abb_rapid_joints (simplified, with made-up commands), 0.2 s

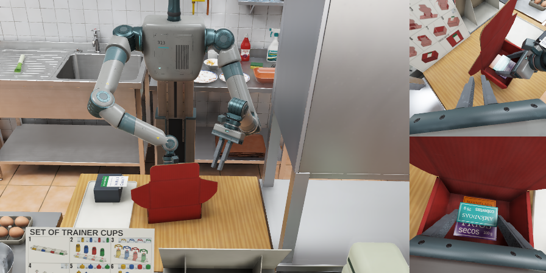R joints 71 11 -112 87 38 -60 89, 664 21 42, 48 8 -87, 16 -99 0, 109. L joints 31 19 -12 111 39 -103 -8, 664 204 239, 43 -31 -85, -58 -81 0, 19. Torso joints 927. Base. Camera 2089 94 1264, -85 3 -53, 2 100 3
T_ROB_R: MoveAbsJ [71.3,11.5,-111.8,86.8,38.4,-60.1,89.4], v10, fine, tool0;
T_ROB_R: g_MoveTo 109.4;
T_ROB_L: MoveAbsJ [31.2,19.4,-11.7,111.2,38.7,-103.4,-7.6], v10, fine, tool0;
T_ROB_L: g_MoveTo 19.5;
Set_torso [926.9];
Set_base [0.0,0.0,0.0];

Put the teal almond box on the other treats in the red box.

T_ROB_R: MoveAbsJ [71.2,11.3,-111.7,86.6,38.5,-60.4,89.6], v10, fine, tool0;
T_ROB_R: g_MoveTo 119.4;
Set_base [0.1,-0.1,0.0];
